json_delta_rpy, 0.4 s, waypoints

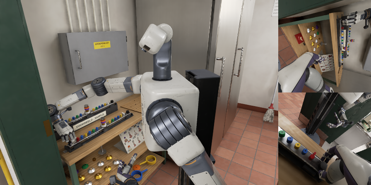R 568 -242 50, -1 0 -100, -78 62 0, 28, tips 14 25 124, 24 67 125, 6 68 125, -10 40 66, -22 39 59. L 216 -46 53, -29 -92 26, -64 38 66, 96, tips 15 12 123, 21 -106 124, 4 -106 125, -13 -107 122, -28 -104 102. Base. Camera 177 641 662, -5 -94 -34, -100 7 -4

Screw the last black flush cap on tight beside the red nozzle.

{"right": {"position": {"x": 0.0, "y": 0.2, "z": -0.1}, "rotation": {"roll": -0.2, "pitch": -0.3, "yaw": -4.7}, "grip": 0.07, "thumb": {"thumb_x": 0.8, "thumb_y": 5.9, "thumb_z": 0.0}, "index": {"index_x": 0.0, "index_y": -5.9, "index_z": 0.0}, "middle": {"middle_x": 0.0, "middle_y": -6.2, "middle_z": 0.0}, "ring": {"ring_x": 0.0, "ring_y": -0.1, "ring_z": -0.3}, "little": {"little_x": 0.2, "little_y": 0.1, "little_z": 0.0}}, "left": {"position": {"x": -0.1, "y": -0.2, "z": 0.2}}}
